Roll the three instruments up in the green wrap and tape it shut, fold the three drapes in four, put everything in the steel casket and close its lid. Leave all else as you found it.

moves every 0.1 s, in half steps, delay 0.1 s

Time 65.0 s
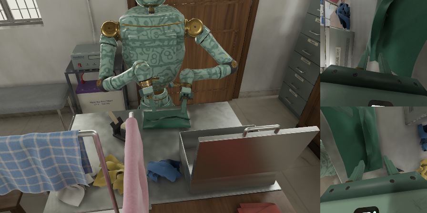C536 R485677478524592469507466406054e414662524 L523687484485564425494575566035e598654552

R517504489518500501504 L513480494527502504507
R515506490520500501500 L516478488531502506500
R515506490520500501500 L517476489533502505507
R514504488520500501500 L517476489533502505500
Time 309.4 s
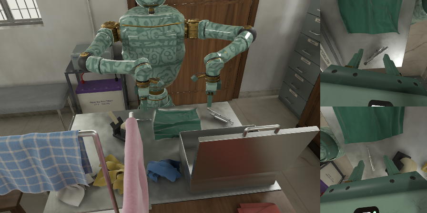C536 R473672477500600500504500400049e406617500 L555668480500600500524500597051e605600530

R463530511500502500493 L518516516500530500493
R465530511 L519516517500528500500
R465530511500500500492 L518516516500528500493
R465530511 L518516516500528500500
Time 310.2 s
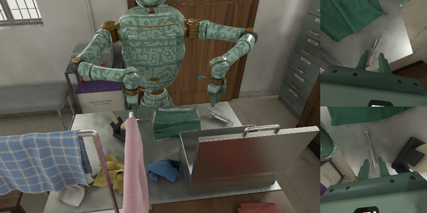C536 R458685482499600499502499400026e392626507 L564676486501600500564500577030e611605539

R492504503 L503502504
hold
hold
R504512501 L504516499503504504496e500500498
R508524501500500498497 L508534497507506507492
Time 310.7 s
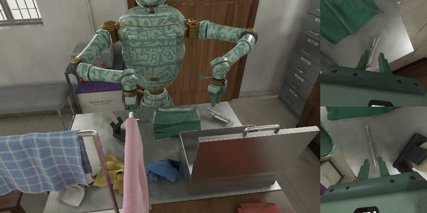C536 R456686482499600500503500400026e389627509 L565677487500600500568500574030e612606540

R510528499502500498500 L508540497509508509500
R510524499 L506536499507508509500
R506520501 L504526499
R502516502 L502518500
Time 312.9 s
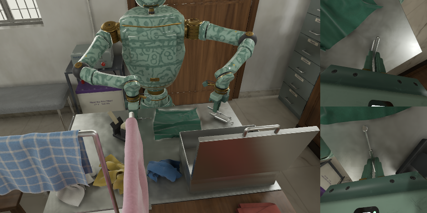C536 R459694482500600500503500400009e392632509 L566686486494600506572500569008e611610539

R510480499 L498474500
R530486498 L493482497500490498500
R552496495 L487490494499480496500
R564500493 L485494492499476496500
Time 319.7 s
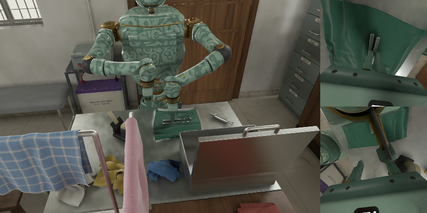C536 R478673479500600500503500400060e409620500 L508695478500600500498500600008e570613505

L498500500
L496502501500500500510
hold
hold
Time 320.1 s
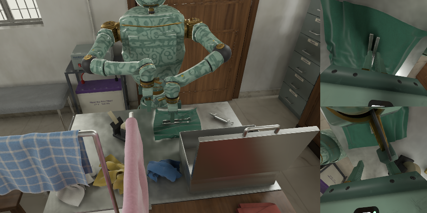C536 R478673479500600500503500400060e409620500 L507695478500600500498500600018e569613505

L500502500
L500498500500500500503
L502486502
L504470501
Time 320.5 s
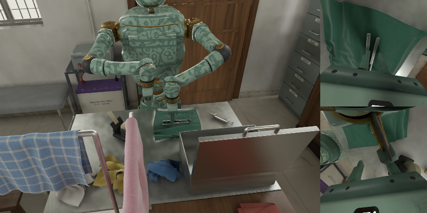C536 R478673479500600500503500400060e409620500 L507695478500600500498500600021e569613505

L504462501
L504462501500500500503
L504462501
L502466502
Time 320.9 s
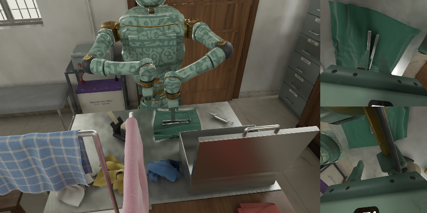C536 R478673479500600500503500400060e409620500 L508687478500600499498501600024e571608506

L502478502
hold
L500498500
hold
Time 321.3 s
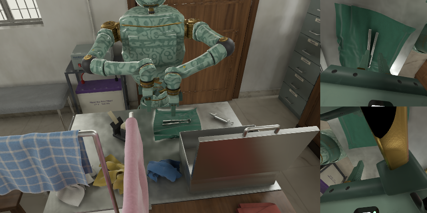C536 R478673479500600500503500400060e409620500 L509683478500600500498500600024e572605506

hold
hold
L538498500500512500503
L575498499500524500506
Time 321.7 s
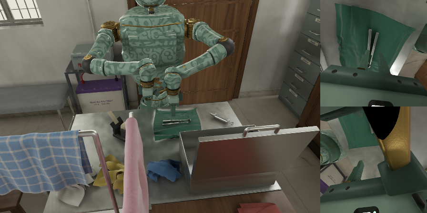C536 R478673479500600500503500400060e409620500 L509683478500600500499500600024e572605506

L589498499500528500500
L587498500500528500509
L585498500502528500500
L587498498502528500507
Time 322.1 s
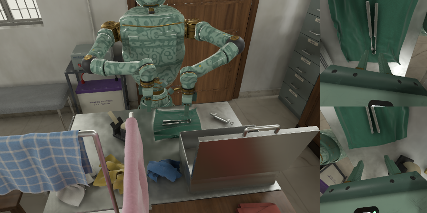C536 R478673479500600500503500400060e409620500 L529682477500600499520501598033e586606513

L589498497500528500500
L587498500500528498503
L587498500500528498500
L587498500500528500503
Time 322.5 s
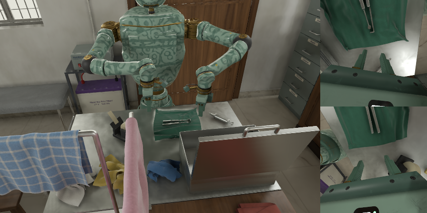C536 R478673479500600500503500400060e409620500 L548682476500600500540500591038e598608523

L587498500500528500500
L587498498500528498503e532496540
L587496498500528498500
L581498498500526500500
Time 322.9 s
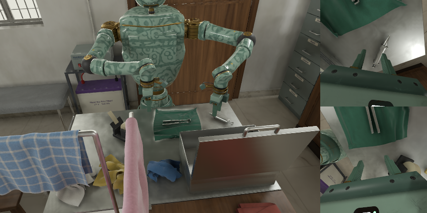C536 R478673479500600500502500400060e409620500 L567682476500600500559500581044e607608532

L555512500500516500500
L524526501
L510534501
L506532501
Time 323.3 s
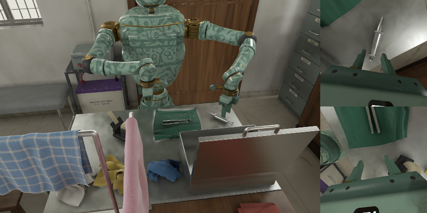C536 R478673479500600500502500400060e409620500 L577686476500600500567500575044e610610537

L504526501
L502522502
L500520500
L500520500
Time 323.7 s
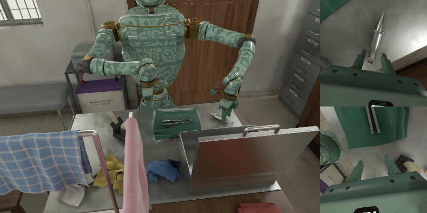C536 R478673479500600500503500400060e409620500 L578691476500600500566500575044e610612537

L498520500
L500516502
L500510502
hold
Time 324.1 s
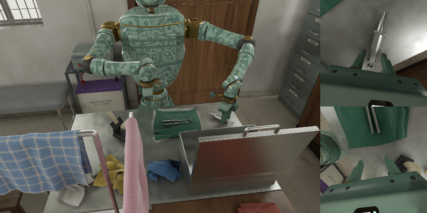C536 R478673479500600500503500400060e409620500 L578696476500600500566500575044e609614536

hold
L498498500500500500460
L500498500500500500460
L500498500500500500460
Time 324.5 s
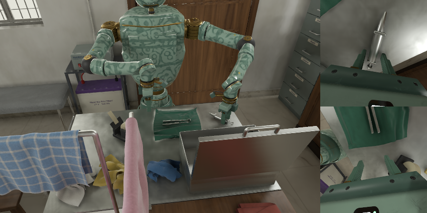C536 R478673479500600500503500400060e409620500 L578696476500600500566500575027e609615536

L500498502500500500490
L500498502500500500490
L500498500500500500490
hold
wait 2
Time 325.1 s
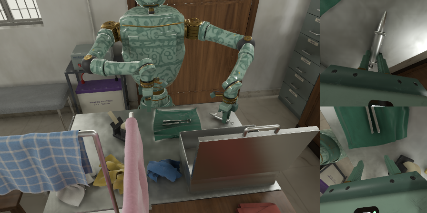C536 R478673479500600500503500400060e409620500 L578696476500600500566500575022e609615536

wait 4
L498498500
hold
hold
hold
L500486502
L498476502500502500500
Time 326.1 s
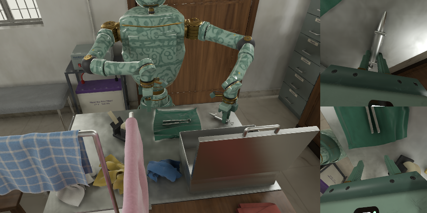C536 R478673479500600500503500400060e409620500 L578696475500600500566500575022e609615536

L498474500
L500474500
L500472500500500500500
L496474501500498500500
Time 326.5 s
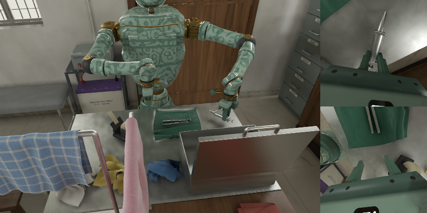C536 R478673479500600500503500400060e409620500 L578691475500600500567500574022e609613537

L471484498500488500500
L445494496500478500500e482492472
L433498496500474500500e477492465
L433496496500472500500
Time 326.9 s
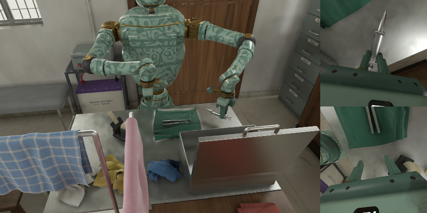C536 R479673479500600500503500400060e409620500 L572688475500600500560500580022e608611534

L433498496500472500500
L433498496500472502500
L433498496500472502500
L433496496500472500500
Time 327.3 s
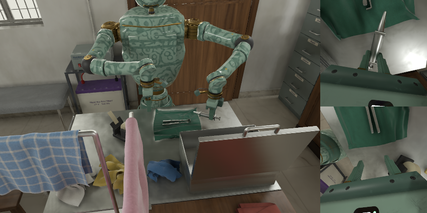C536 R478673479500600500503500400060e409620500 L557688474500600500542500591022e602610527

L433496496500472500500
L433498496500472500500
L433498496500472502500
L433498496498472502500
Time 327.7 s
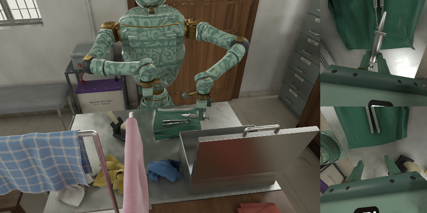C536 R478673479500600500503500400060e409620500 L542687473501600500521500598022e594610519

L432496494498472500500
L437498495500474500500e451490469
L455502498500484500500
L476508499
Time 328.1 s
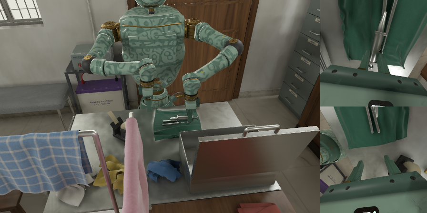C536 R478673479500600500503500400060e409620500 L529687471500600500503500600022e584609512

L486512502
L486512502
L486510500
L486510500
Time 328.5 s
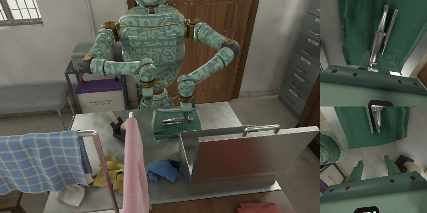C536 R478673479500600500503500400060e409620500 L523690471500600500498500600022e580610510

L492510501
L498510502
L500508502
L500508500
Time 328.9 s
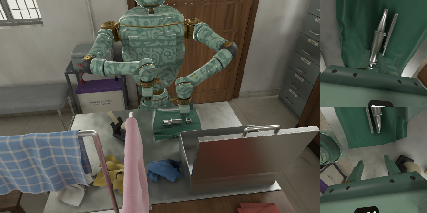C536 R478673479500600500503500400060e409620500 L521692471500600500498500600022e578612509

L500508500
L500510502
L500508502
hold
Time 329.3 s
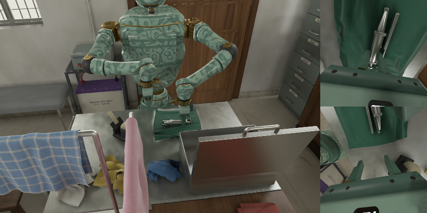C536 R478673479500600500503500400060e409620500 L521694471499600500498500600022e578613509

hold
L502498500500498498500
L504496497500496498500
L502496498500490498500
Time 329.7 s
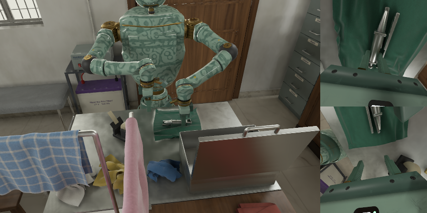C536 R478673479500600500503500400060e409620500 L521694471500600500498500600022e578613509

L500496498500484500500
L500496498500482500500
L500498498500484500500
L500500498500490500500
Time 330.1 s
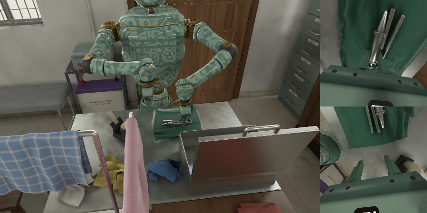C536 R478673479500600500503500400060e409620500 L522694470501600500487500599022e577612509

L500504500
L500506502
L500504502
L500502502498504500500
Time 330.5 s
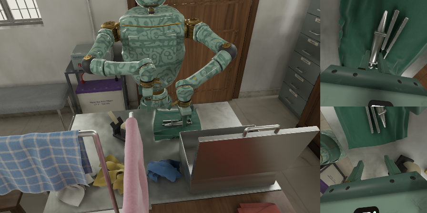C536 R478673479500600500503500400060e409620500 L522695470501600500483500599022e577613509

L500500502500508500500
L500500502500510500500
L498500502500510500500
L499500504500510500500
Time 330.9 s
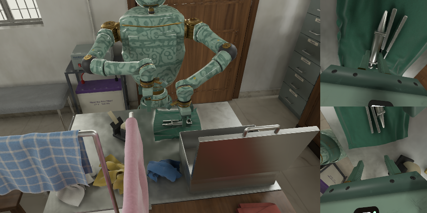C536 R478673479500600500503500400060e409620500 L522695470501600500488500599022e577613509

L501500504500510502500
L500500502500510502500
L500500502500508500500
hold
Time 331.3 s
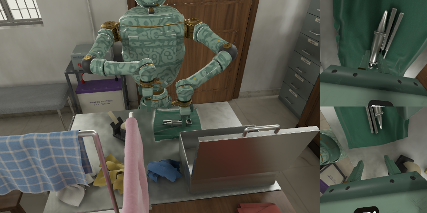C536 R478673479500600500503500400060e409620500 L522695471500600500494500600022e578614509

L500502502500502500500
hold
hold
hold
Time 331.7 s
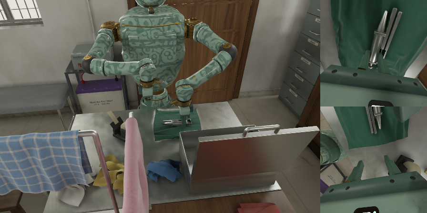C536 R478673479500600500503500400060e409620500 L522695471501600500498500600022e578614509

L500498500
hold
hold
hold
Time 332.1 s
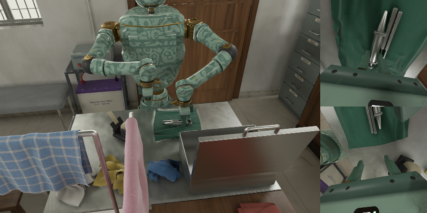C536 R478673479500600500503500400060e409620500 L522695471501600500498500600022e578614509

hold
L500502500500500500510
L498502500500500502507
L498498500
L500482500
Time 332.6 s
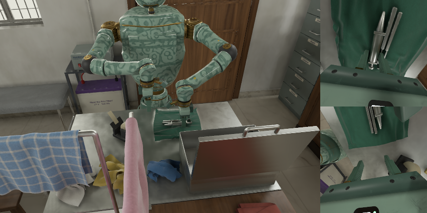C536 R478673479500600500503500400060e409620500 L522696471500600500498500600029e578614509

L500468500
L500462500
L500462500
L500462502
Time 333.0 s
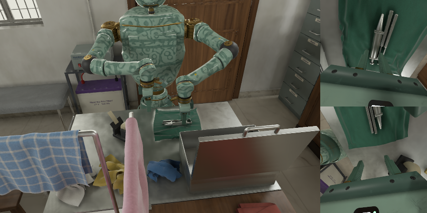C536 R478673479500600500503500400060e409620500 L522689470500600500498500600029e579611509

L500464502
L500476500
hold
hold
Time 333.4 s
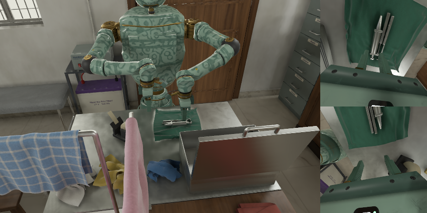C536 R478673479500600500503500400060e409620500 L522683470500600500498500600029e580607509

hold
hold
R510504482500488500496 L511498492500512500503
R517510463500476500493 L522496483500526500504
R520512459500470500500 L527496478500532500500
